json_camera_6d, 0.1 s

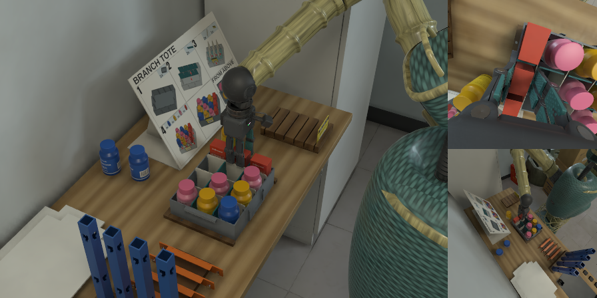R 43 11 1608, 3 73 69, -48 61 -63, 41. Base. Camera 1187, -1 -74 -67
{"arm": {"position": [0.043, 0.011, 1.608], "rotation": [0.877, 0.313, -0.363, -0.479, 0.613, -0.629], "gripper": 0.041}, "base": [0.000, 0.000, 0.000]}

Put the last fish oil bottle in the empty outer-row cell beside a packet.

{"arm": {"position": [0.042, 0.004, 1.602], "rotation": [0.865, 0.329, -0.380, -0.502, 0.604, -0.619], "gripper": 0.041}, "base": [0.000, 0.000, 0.000]}
